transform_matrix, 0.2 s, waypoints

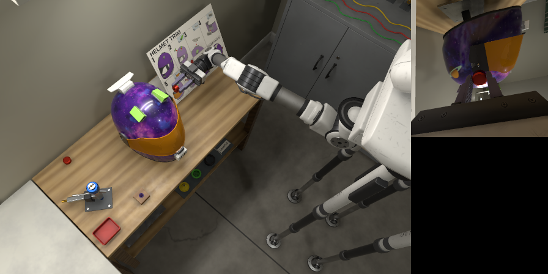R 892 54 950, 18 98 -6, -98 18 -1, 30. Base. Camera 438 711 2083, 18 -41 -89, -86 -51 5
matrix: -0.005 -0.983 0.184 0.892 -0.060 0.184 0.981 0.054 -0.998 -0.006 -0.060 0.950; gripper: 0.030
base: 0.000 0.000 0.000

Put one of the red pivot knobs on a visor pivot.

matrix: -0.009 -0.983 0.183 0.892 -0.057 0.183 0.982 0.053 -0.998 -0.002 -0.057 0.950; gripper: 0.000
